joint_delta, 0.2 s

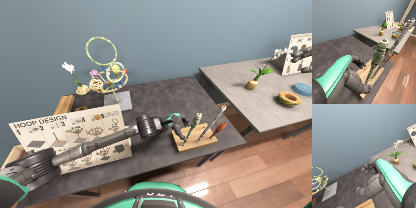R joints 10 43 47 119 85 -91 47, 408 -380 485, 29 79 -54, 94 -34 0, 53, tips 15 13 124, 24 81 125, 7 81 125, -10 40 66, -21 39 59. L joints 32 31 -64 119 25 -50 77, 355 -117 185, -18 -66 -73, -97 23 3, 61, tips 15 -8 125, 24 -84 126, 6 -84 125, -10 -40 66, -21 -39 60. Torso joints 305. Base. Head 3 45. Camera 109 4 638, 66 3 -75, 4 -100 0

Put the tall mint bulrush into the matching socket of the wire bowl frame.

R500500500500500500500501t500500500i500500500m500500500r500500500l500500500 L487478491478474511503481t500490500i500512500m500512500r500500500l500500500 E500499
